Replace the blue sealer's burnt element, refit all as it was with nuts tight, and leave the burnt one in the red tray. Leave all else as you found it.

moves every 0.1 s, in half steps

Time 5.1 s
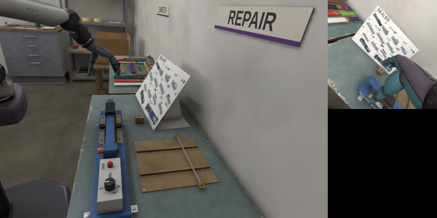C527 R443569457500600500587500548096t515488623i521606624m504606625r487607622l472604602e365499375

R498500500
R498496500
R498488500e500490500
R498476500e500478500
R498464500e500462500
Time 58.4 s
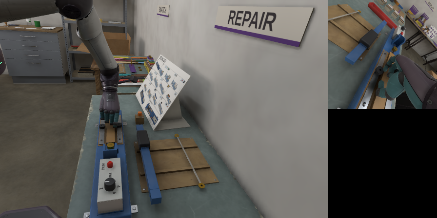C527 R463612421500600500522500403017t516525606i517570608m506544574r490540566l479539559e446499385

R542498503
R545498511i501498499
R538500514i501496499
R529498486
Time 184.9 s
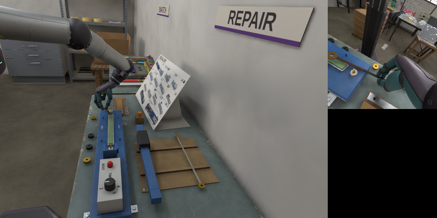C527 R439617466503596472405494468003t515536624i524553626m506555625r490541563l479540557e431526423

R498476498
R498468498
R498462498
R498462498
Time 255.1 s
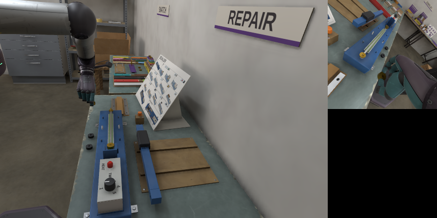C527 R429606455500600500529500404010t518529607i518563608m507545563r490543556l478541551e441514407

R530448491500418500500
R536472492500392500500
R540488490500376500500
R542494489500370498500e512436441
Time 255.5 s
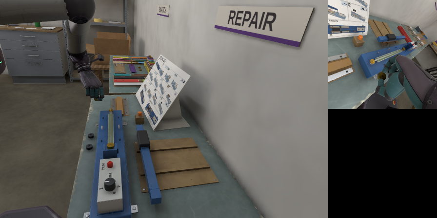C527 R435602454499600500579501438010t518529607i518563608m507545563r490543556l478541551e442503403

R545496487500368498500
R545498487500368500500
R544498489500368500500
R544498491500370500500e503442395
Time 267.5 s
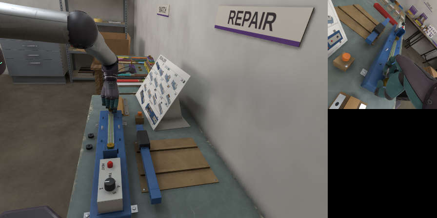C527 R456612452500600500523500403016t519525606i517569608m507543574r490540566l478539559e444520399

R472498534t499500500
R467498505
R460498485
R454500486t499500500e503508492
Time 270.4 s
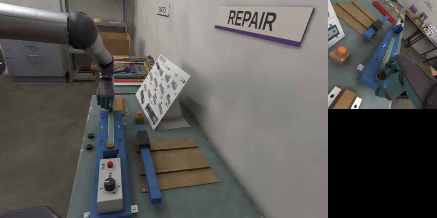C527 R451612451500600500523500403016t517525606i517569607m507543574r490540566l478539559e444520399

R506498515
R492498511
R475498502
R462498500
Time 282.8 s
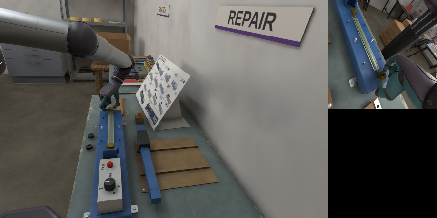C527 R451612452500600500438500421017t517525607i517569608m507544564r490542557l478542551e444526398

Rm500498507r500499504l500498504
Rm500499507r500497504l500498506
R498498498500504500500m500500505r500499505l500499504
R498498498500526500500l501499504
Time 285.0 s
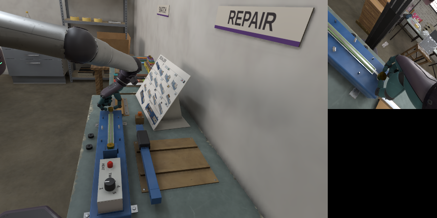C527 R451612452500600500410500457014t517527606i517567608m507544574r490540566l479539560e445529390

Ri500495500
Rt500498500i501494500
hold
Rt500500499i500498498
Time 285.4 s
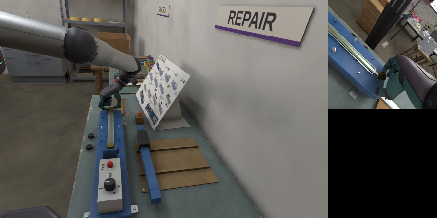C527 R450612452500600500410500457012t517526606i518562609m507544574r490540566l479539560e445529390

Rt500505498i501496497m500500498r500501498l500501498
Rt500508497i501493495m500500497r500500497l501500497
R498498498500524498500m500500497l501500497
R498498498500568498500t501508498i502490496m500500497r500500497l501501497
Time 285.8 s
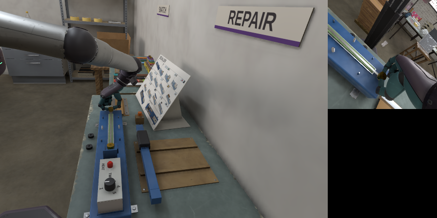C527 R451612452500600500407500463010t517529606i518563608m507544571r491540563l479539557e445529390

R500500498502610500500m500500497r500500497l501500497
R500500498502634500500t502507497i502491496m500500497l500500498
R500500500502616502500i501490496m500500497r500500497l500500498
R499498496502576502500
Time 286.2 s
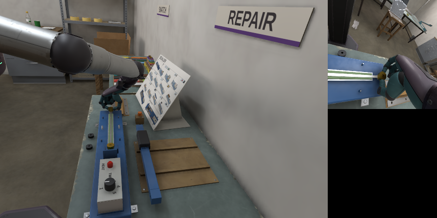C527 R451612452500600500404500529009t514529607i518562608m507544567r491540559l479540554e447531373

R497498495t505507496m500500497r500501497l500501498
hold
hold
Rt506508496m500501498r499501499l500501499
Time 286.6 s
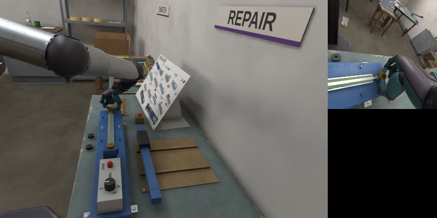C527 R451612452500600500407499538009t514529607i518563608m507544565r491541557l479540552e446532368

Rt505506497i501493497
Rt500502499i500497499m499500500r500501500
Rt498499500i500501500m500499501r501499501l500499501
Rt498497500i500503500
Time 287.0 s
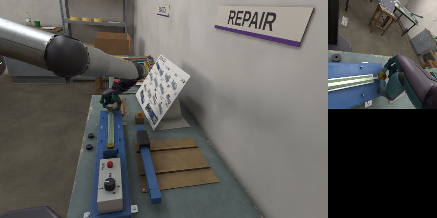C527 R451612452500600500407499538010t514528607i518564609m506544564r491541557l478541552e446532368

Rt499494501i500505500
Rt500492500i499509499m500500505r500499502l500500502
Rt502494499i499506499m500500506r499501505
Rt502499499i499503499m500500506r499501505l501499505
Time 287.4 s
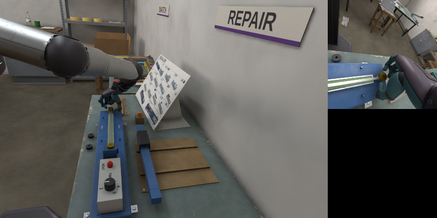C527 R451612452500600500407499537022t515521607i517572608m507543569r491540561l478540554e446532368

R498494498t502502499m500500505r499500504
R498468498m500500504r500499503l501499504
R501440492t501501500r500500502l500500502
R507426467500494498500r500500502l500500502
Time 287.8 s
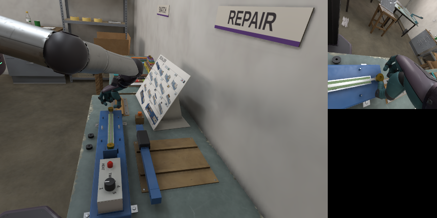C527 R451607451500600501407500537020t516523606i517571608m507543574r490540565l479539559e447530367

R513432433498486500500
R520448398498478500500
R526462377500474500500e490478423
R528472365500472500500
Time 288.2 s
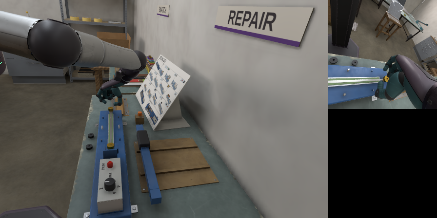C527 R455598435501600500403500526020t517523607i517571608m507543574r490540566l479539560e446523357

R528476363500472500500
R528480363500472500500
R530484363498472500500
R530488361498470502500
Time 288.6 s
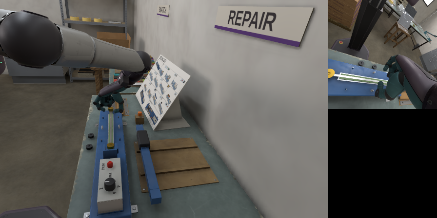C527 R460595412501600501400501510020t517523607i517571608m507543574r490540566l479539560e443519343

R529492361498470502500e477484442
R528494365500470500500e475488441
R527502371500472500500
R520530398498472500500
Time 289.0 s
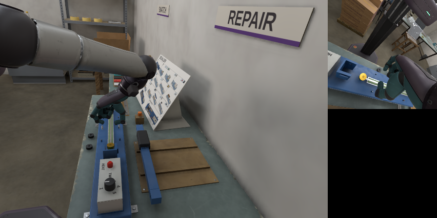C527 R465595390500600501400500493020t517523607i517571608m507543574r490540566l479539560e439517333

R513558429498474500500
R506572462498482500500
R503570484
R499560496
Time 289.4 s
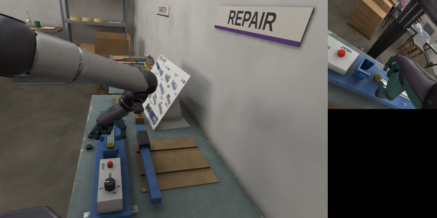C527 R467606383500600500401500483020t517523607i517571608m507543574r490540566l479539560e438520332

R498554500
R498538502
hold
hold
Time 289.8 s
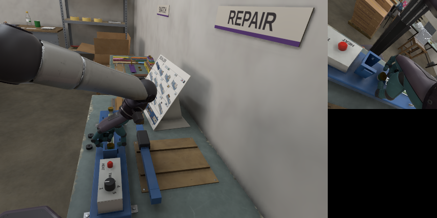C527 R467612383500600500401500483020t517523607i517571608m507543574r490540566l479539560e439524333

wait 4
R498498502
hold
hold
R498500502
R497500504500498500500
hold
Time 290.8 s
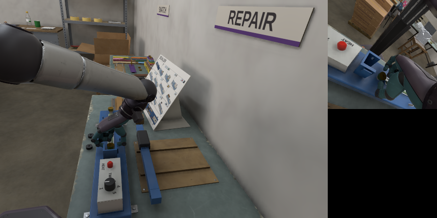C527 R467612384500600500401500483020t517523607i517571608m507543574r490540566l479539560e439524334

R498500502
hold
hold
Rt501505500i501495500
hold
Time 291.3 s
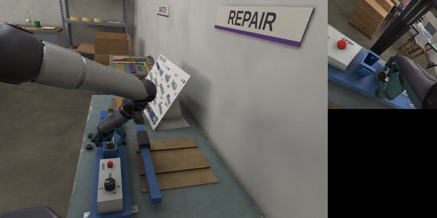C527 R467612384500600500402500482018t517524607i517570608m507543574r490540566l479539560e439524334

Ri501495500
Ri500495500
Rt500501500i500495500
Rt499496500i500495500
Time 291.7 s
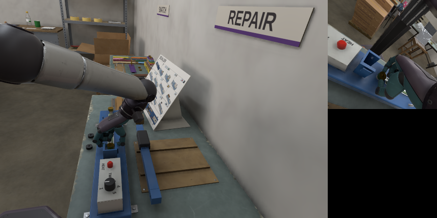C527 R467612384500600500402500482012t517527607i518564608m507543574r490540566l479539560e439524334

Rt500500499i501498499l500500499
Rt500504498i501495497m500500497r500500497l500500497
Rt501509497i502493496l501500497
Rt501506498i501494497m500500497r500500497
R500498500500526500500t501506498i501492497m500500497r500500497l501501497
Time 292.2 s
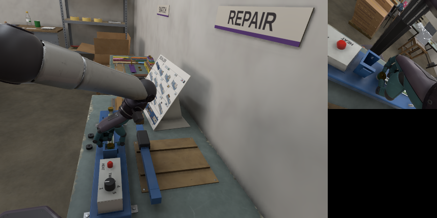C527 R467612384500600500402500482010t517528606i518563607m507544571r490540563l479539557e439524334

R500500500500568500500m500500497
R500500498500610500500t500507497i501491496m500500497r500500497
R500500498500634500500t501507497m500500497r500500497l500500498
R499500496502618500500m500500497l500500498
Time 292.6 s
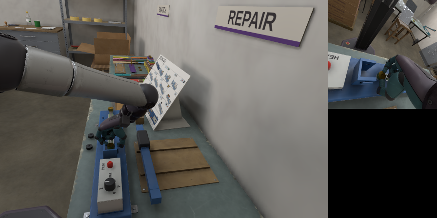C527 R467612384501600500402501521009t515529606i518562607m507544568r490540560l479540554e434527326

R499498496502576500500t504507497m500500497r500501497l500500498
Rm500500497l500501498
hold
hold
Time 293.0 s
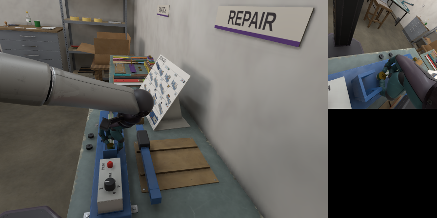C527 R467612384500600500420500560009t514529607i518563608m507544564r490541557l479541552e429528319

Rt505507496m500501499r499501499l500501499
Rt503505497i501493497
Rt501502499i500498499r500501500
Rt500499500i500501500m500499501r501499501l500499501
Rt500496501i500503500
Rt500494500i500505500
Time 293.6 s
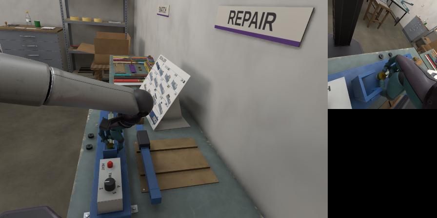C527 R467612384500600500420500560011t514528607i518565608m507544563r491541557l478541552e429528319

Rt501491499i499509499m500500505r499500503l500500502
Rt502495499i499507500m500500506r499499503l501499505
Rt502498499i499503500m500500508r499501505
R498494502m500500506r500500505l500499502
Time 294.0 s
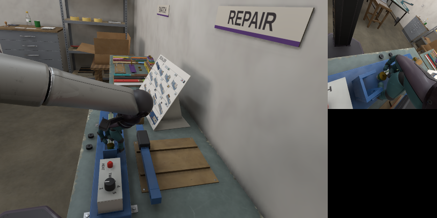C527 R467612384500600500420500560022t516521606i517573608m507543570r490540561l479540556e429528318

R498468502t501501500r500500504l500500502e499490496
R498434502500498500500r500499503e496472489
R497408508502490500500m500500501r500500502
R495402521504474501500l500500502
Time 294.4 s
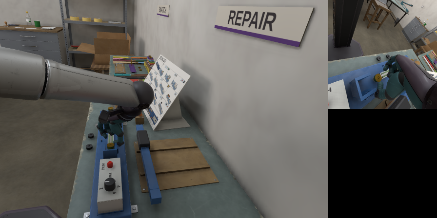C527 R467604384500600501419500559021t517522606i517572608m507543573r490540565l478540558e428524317

R492430551508440499500
R489464581512406498500
R485494603517384497500
R484504611517374495500l501499501
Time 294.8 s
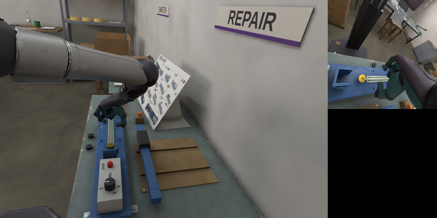C527 R466596395500600507402498518021t517522606i517572608m507543574r490540566l478540559e437520329

R482506609518372491500e558502629
R483506607518372487500e547498623
R483506607521372483500
R485506607522372479500
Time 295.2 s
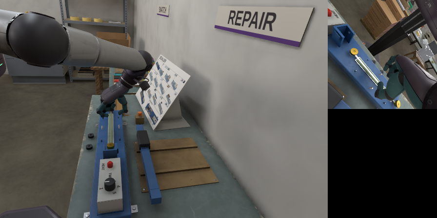C527 R463597414497599517415507447021t517522606i517572608m507543574r490540566l479539560e445520349

R485506607522374477500
R485506605523374473500
R485506605523376469500e510476566
R487506605524376465500e506480554
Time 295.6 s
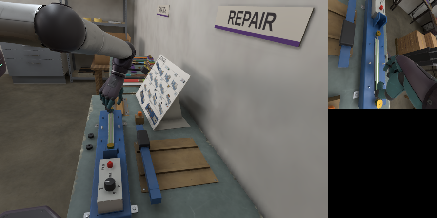C527 R461598432495596527474525407021t517522606i517572608m507543574r490540566l479539560e448515364

R487506605524378463500
R487506605524378461500
R487506605525380457500
R487506605528380454500e500486514
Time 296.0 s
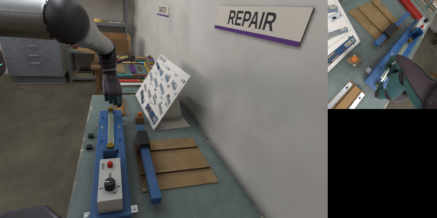C527 R459599451493593536546535419021t517522606i517572608m507543574r490540566l479539560e448512371

R489506606528382450500e500492510
R489506606529384448500e500502502
R489508606529386446500e502510502
R487512603529390444500e502528498
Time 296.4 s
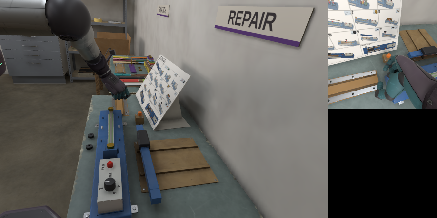C527 R457601469492589545594522474021t517522606i517572608m507543574r490540566l479539560e448511373

R489518593526408452500
R487532581520430461500
R488546565514458478500
R489556553e494568536
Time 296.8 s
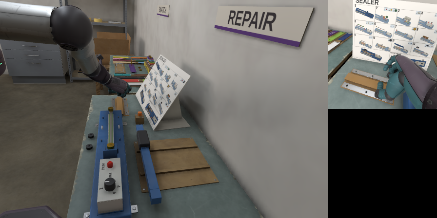C527 R455605485490585552598499521021t517522606i517572608m507543574r490540566l479539560e448518375

R491564545e491570541
R491564541e489566543
R494546527
hold
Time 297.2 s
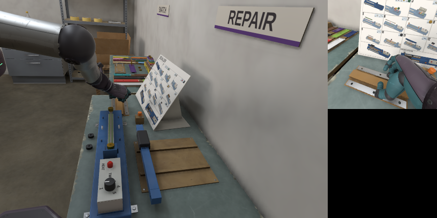C527 R454615492490584553597498523021t517522606i517572608m507543574r490540566l479539560e447528382

hold
R500498498
hold
hold
R498498498
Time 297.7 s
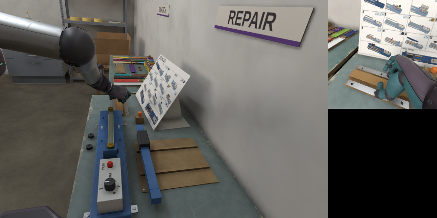C527 R454616493490584553597498523021t517522606i517572608m507543574r490540566l479539560e447529383

hold
R499498496
hold
R499498496
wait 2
R498516498
R498534500
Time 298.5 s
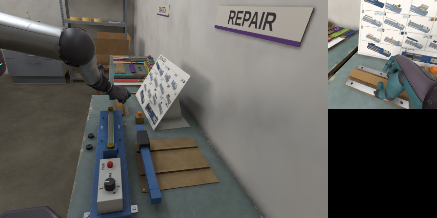C527 R454616492490584553597497523021t517522606i517572608m507543574r490540566l479539560e447529382

R498548500
R498548500
R498540498
R498532498
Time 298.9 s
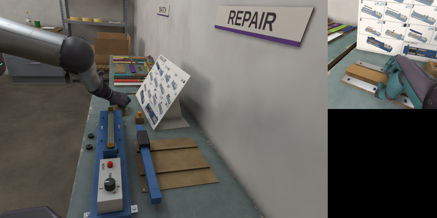C527 R454625493490584553597498523021t517522606i517572608m507543574r490540566l479539560e445535384

R498518498
R498508498
hold
hold
Rt500505500i500495500
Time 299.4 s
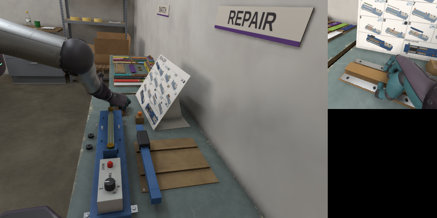C527 R454627493490585552597497523021t517522606i517572608m507543574r490540566l479539560e445536385

hold
Ri501495500
Rt500501500i500495500
Rt500497500i501495500
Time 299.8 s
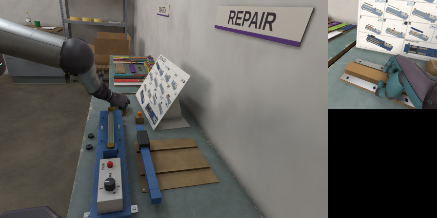C527 R454627493490585552597497523015t517525607i517566608m507543574r490540566l479539560e445536385

Rt500500499i500498499
Rt500505498i501495497m500500498r500500498l500501498
Rt501509497i502492496m500500497r500500497l500500497
Rt501510497i502491496m500500497l501500497
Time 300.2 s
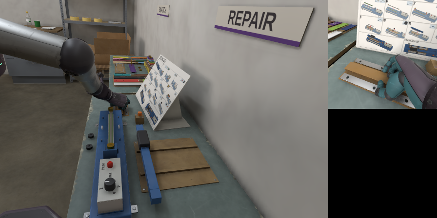C527 R454627492490585552597497523015t518525607i518566608m507543572r490540564l479539558e445536385

Rt500511496i502489495m500500497r500500497l501500497
R498498498m500500497r500500497
R498492498m500500497l500500498
R498484498m500500497r500500497l500500498
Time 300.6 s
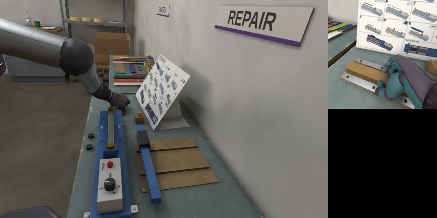C527 R453627492490585552597498523014t518525607i518566608m507543568r490540561l479539555e445536385

R500476498t499509496i501490496m500500497l500500498e503492494
R500474498t499508496i501491496m500500497r500501497l500501498
Rt500509496i502490496m500500497l500501498
R498488500i502489495m500501498l500501498
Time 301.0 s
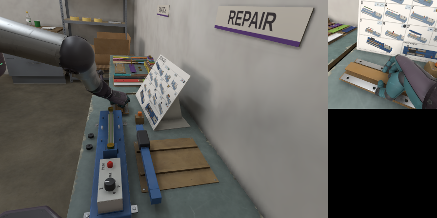C527 R454624492490584553597498523014t517525607i518566609m507543564r490541558l479540553e445535384

Rt500510495i502488494m500501498r499501498
Rm500501499l500501499
Rm500501499r500501499
hold
Rr500502499
R499496496
R499484496
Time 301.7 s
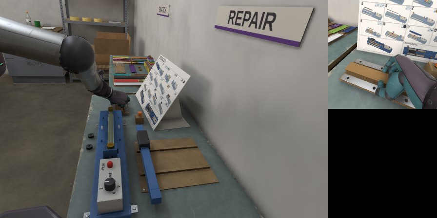C527 R454623493490584553597498523015t517525607i517566609m507545563r490543556l478541551e445534384

R499466496
R498432498502498500500
R499408494e513436482
R501402482
